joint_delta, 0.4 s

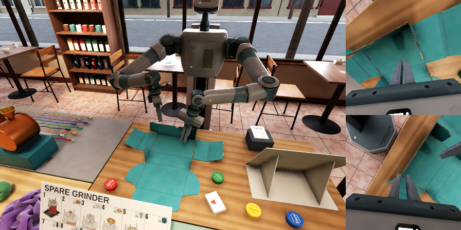R joints 55 44 -56 123 -105 103 -45, 503 -202 124, 2 12 -99, 92 40 6, 18. L joints 78 18 -93 97 73 -70 63, 604 -41 73, 12 -23 -97, 32 93 -18, 6. Torso joints 676. Base. Camera 1375 62 756, -81 -17 -56, -20 98 -1

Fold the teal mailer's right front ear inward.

R503520344588423469856505 L430483498440422554635494
